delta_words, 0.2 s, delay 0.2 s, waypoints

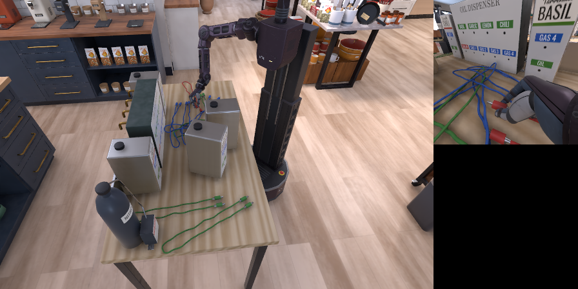R -138 916 1253, 18 76 -63, -95 -3 -31, 3, tips 14 27 105, 13 49 107, 5 37 54, -8 34 49, -17 34 45. Base. Camera 1830, 0 71 70, 100 0 0

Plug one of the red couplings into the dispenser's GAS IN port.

R up 2 tipaway 0 close 3t501518494i503481493m500501498r499502498l500501498 B500500500
